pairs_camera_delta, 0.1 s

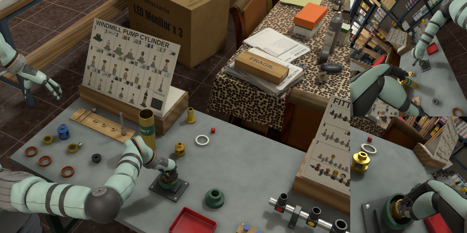R -27 210 1429, 1 65 76, 100 -1 -1, 3, tips 12 31 105, 20 48 106, 5 46 106. L -414 -62 1246, 1 72 69, -100 0 2, 81, tips 13 10 103, 18 -89 104, 3 -90 105. Base. Camera 1214, -1 -72 -69

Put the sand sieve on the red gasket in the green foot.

R: grip=+6 thumb thumb_x=+0 thumb_y=-3 thumb_z=+0 index index_x=+0 index_y=+4 index_z=+0 middle middle_x=+0 middle_y=+4 middle_z=+0 | L: position x=+0 y=+0 z=+0
